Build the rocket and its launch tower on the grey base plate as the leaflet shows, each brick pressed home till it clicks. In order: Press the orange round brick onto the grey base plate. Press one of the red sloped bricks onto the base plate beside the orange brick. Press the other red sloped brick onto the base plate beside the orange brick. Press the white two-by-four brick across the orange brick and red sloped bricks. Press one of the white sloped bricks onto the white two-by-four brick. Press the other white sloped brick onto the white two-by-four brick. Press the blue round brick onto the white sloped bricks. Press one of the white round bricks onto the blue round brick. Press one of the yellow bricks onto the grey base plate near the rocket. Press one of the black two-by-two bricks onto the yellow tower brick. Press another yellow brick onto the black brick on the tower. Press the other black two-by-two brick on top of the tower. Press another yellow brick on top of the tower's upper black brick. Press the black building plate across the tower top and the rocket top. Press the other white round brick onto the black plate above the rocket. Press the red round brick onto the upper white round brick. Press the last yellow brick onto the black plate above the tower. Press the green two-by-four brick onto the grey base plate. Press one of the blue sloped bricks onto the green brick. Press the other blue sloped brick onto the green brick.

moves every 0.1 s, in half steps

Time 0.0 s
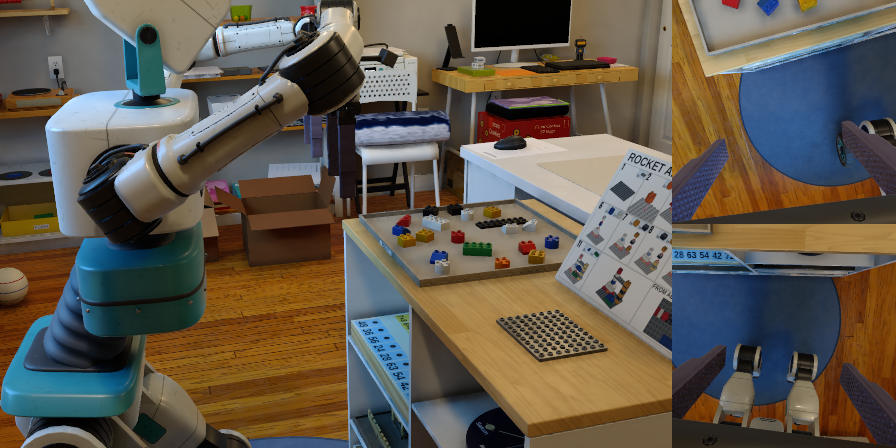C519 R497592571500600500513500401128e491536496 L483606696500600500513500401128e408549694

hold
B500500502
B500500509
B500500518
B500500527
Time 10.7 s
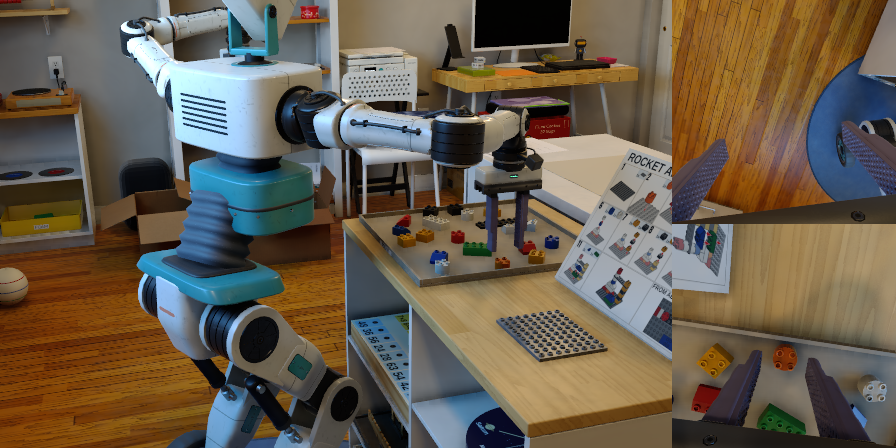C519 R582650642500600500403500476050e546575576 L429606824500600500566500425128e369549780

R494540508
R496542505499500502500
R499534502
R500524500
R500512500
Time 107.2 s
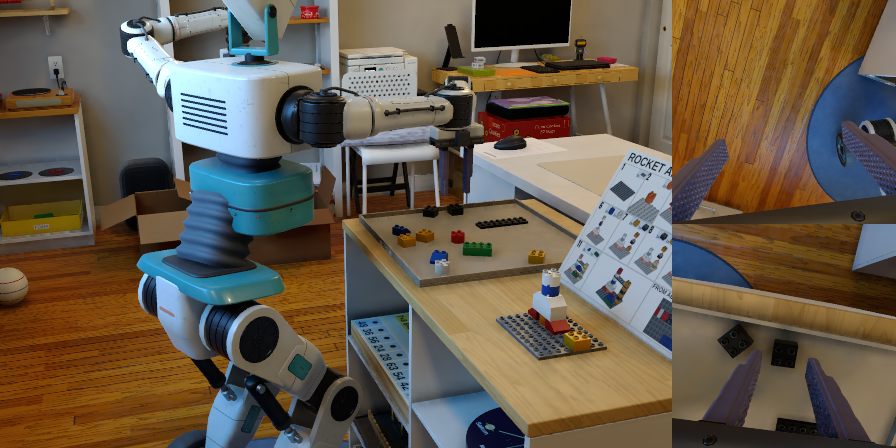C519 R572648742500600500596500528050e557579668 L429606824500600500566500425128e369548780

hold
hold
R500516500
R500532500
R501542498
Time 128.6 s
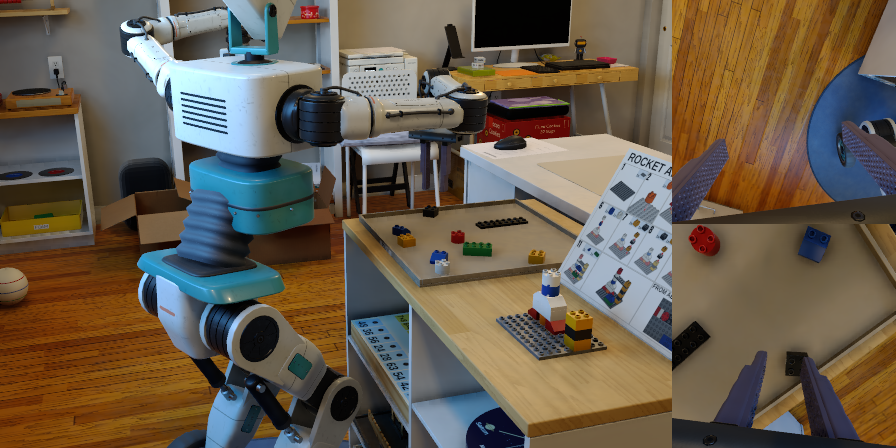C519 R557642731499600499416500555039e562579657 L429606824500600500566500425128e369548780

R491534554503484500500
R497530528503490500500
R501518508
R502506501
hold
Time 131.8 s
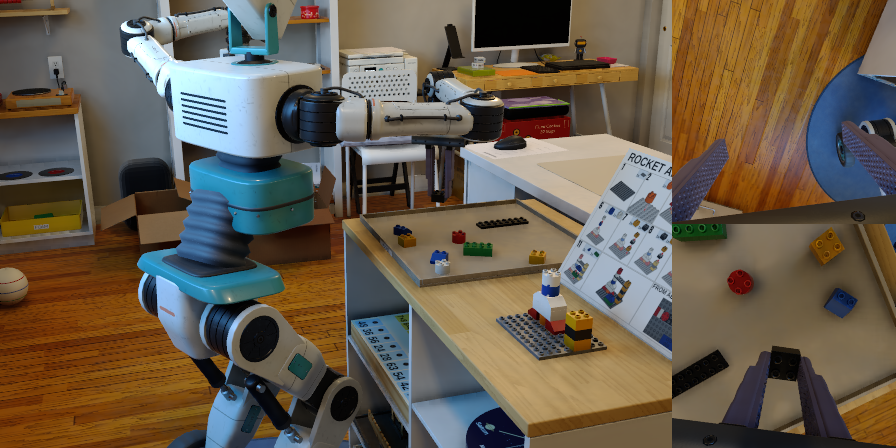C519 R558640714500600501408500540031e567579638 L429606824500600500566500425128e369548780

R508488368497486500500
R506490366498486503500
R506490366498486503500
R508488368497484500500
R508488368497484500500
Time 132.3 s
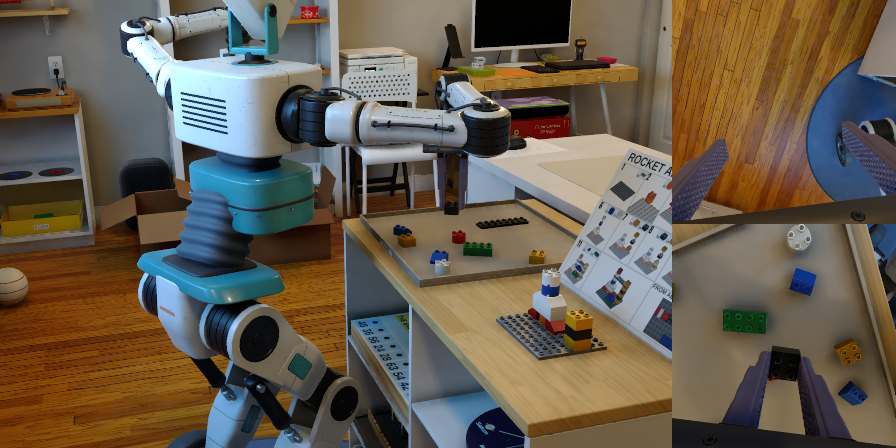C519 R560637674500600501403500526031e562577603 L429606824500600500566500425128e369548780

R508488368499484502500
R509490366499482502500
R512490369497482500500
R514488370497484500500
R518488371497484500500e402496415
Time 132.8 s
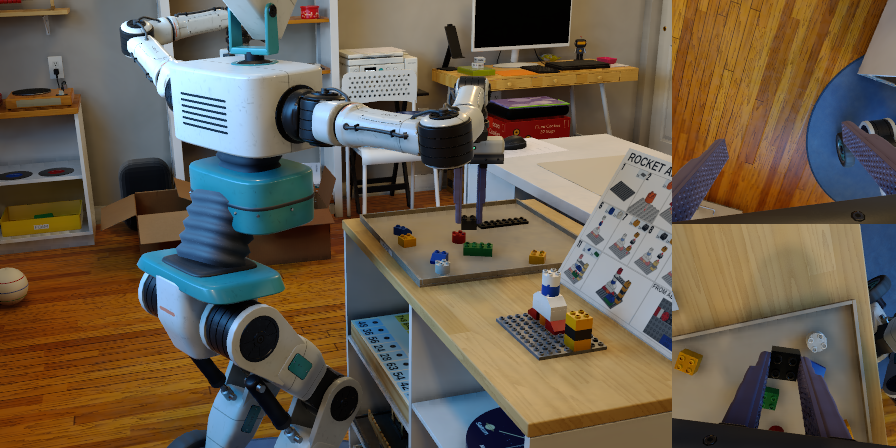C519 R563634642500600500401500512031e540574571 L429606824500600500566500425128e369548780

R521488370499482502500e401504429
R526488371499482502500e410504449
R530488372497484500500e420504459
R534488373497484500500
R540488375498484499500
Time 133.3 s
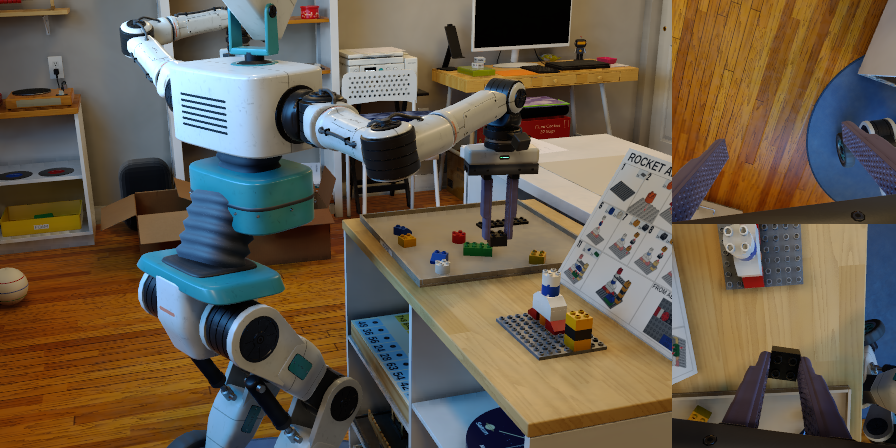C519 R572630604499600501400499495031e516575557 L429606824500600500566500425128e369548780

R546488377498484499500
R551488378498486499500e490500497
R557492380497486500500e506500502
R559496384497486498500e516498505
R559508387497488498500e524494508
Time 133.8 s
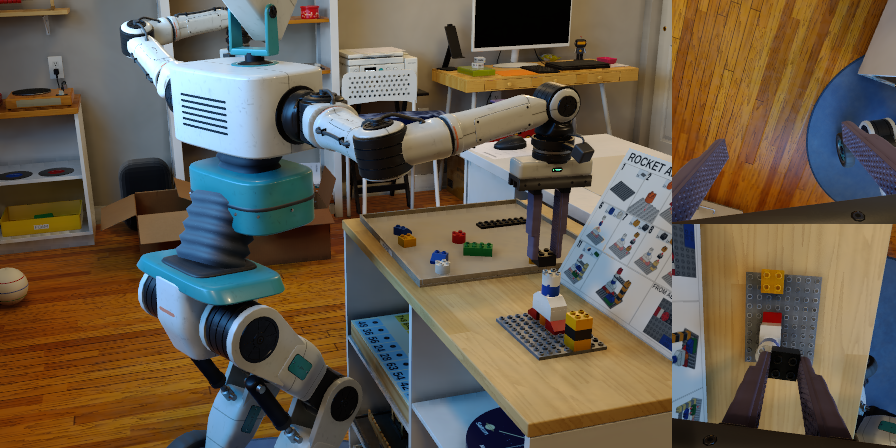C519 R586628571499600501402499482031e513574556 L429606824500600500566500425128e369549780

R556522394497488498500e534496511
R547540415496490499500e531502512
R535552441497492498500
R523550467
R511540486498496499500
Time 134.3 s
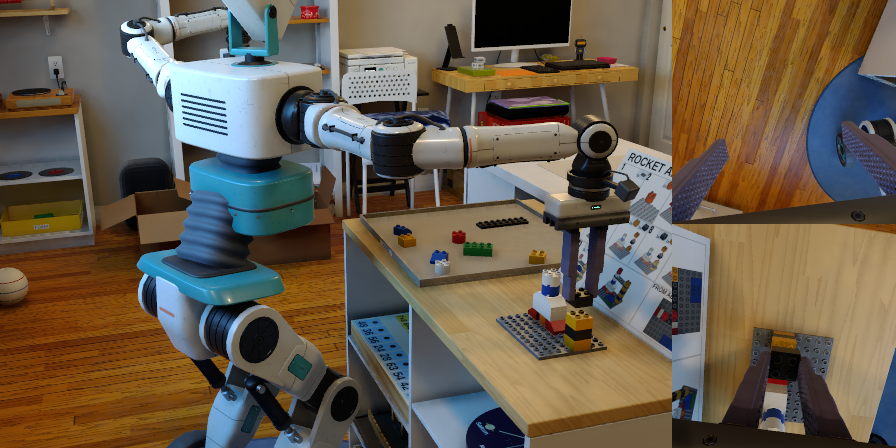C519 R595639554499600500403499475031e520574558 L429606824500600500566500425128e369549780

R504522498
hold
hold
R502500501
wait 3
R502500501
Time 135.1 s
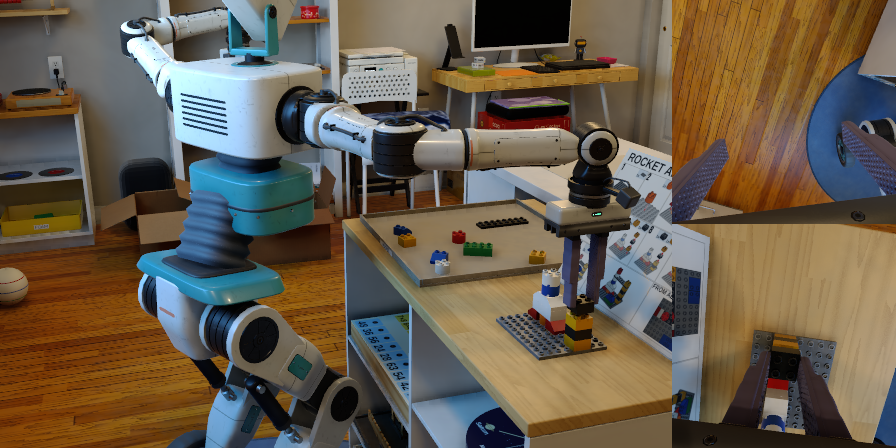C519 R595641554499600500403499474031e520575558 L429606824500600500566500425128e369549780

hold
hold
hold
R498504499
R498506499500502500500
R498506499
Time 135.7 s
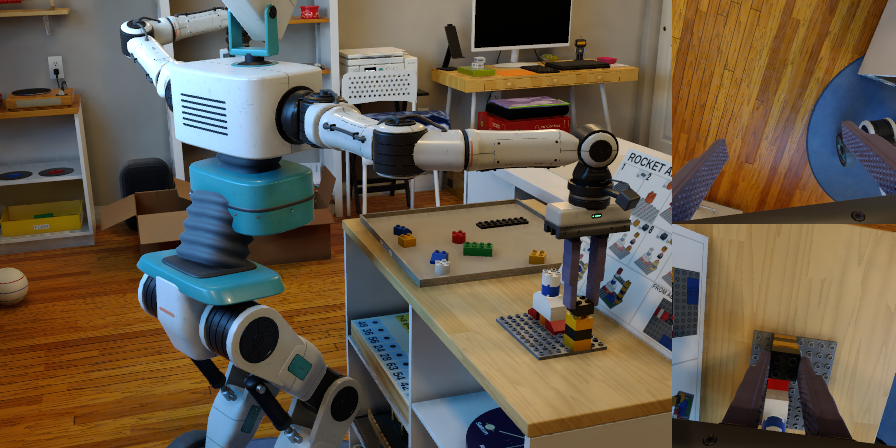C519 R595642554499600500403499475031e520575558 L429606824500600500566500425128e369549780

R500506500
R500506500
R500508500
R500512500
R500518500
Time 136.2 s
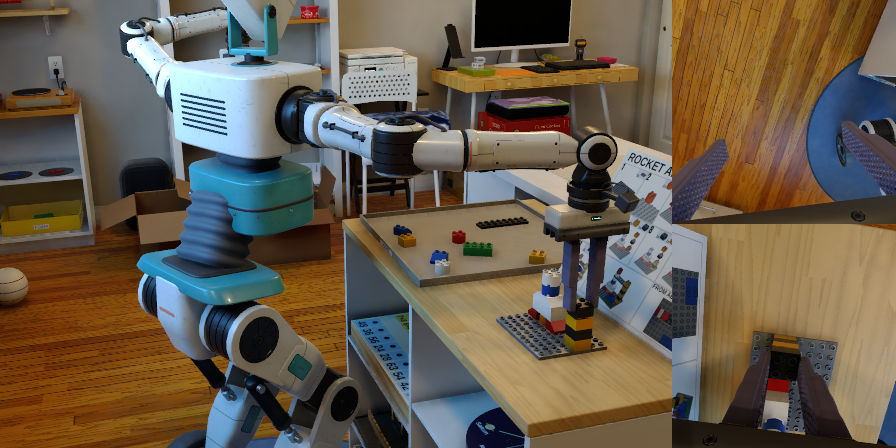C519 R595643554500600499403500475031e520575558 L429606825500600500566500425128e369549780

R500522500
R500522500
hold
hold
R500512500
